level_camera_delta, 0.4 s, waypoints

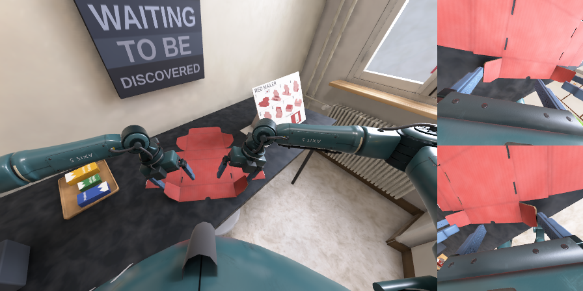R 59 438 318, -33 94 -3, 94 33 9, 110. L -149 440 301, 33 95 3, 94 -33 9, 110. Base. Camera 518, 0 67 74, 100 0 0

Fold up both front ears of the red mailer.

R489495498499499512500 L513495501501501488500 B500500500
